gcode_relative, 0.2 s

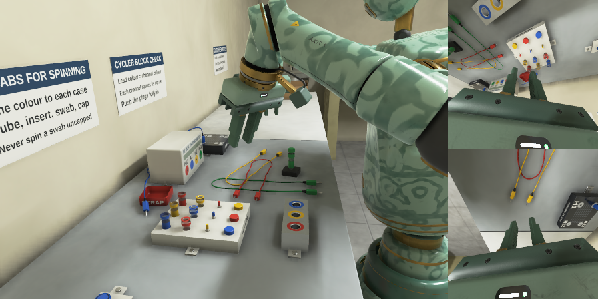R 454 -146 161, 8 -21 -97, 93 36 -1, 25. L 412 366 221, 33 -23 -92, 57 82 0, 25. Base. Camera 246 925 397, 32 -89 -32, -94 -32 -5

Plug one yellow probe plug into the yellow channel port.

T1 G91 G1 X12.8 Y-2.2 Z-30.9 A-2.8 B-0.7 C-16.7 S24.8
